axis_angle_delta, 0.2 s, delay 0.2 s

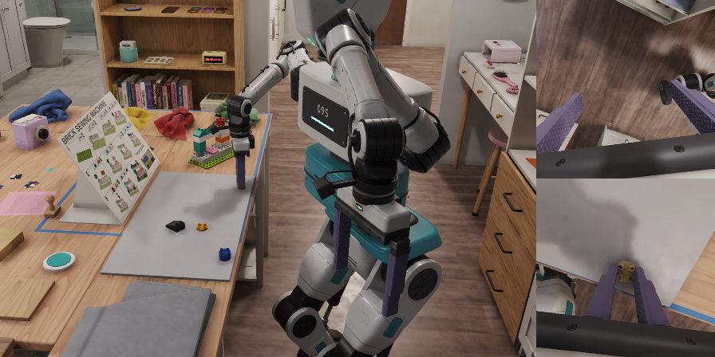R 185 -408 29, 0 0 -100, -32 -95 0, 24. L 355 471 287, 0 0 -100, 0 -100 0, 128. Base. Camera 838 1064 861, -41 -79 -45, -89 45 1

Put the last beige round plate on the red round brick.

right position: -0.3 -4.8 4.7; rotation: 0.00 -0.02 -1.00 6.1; gripper: 0.0
base: 0.0 0.0 0.0
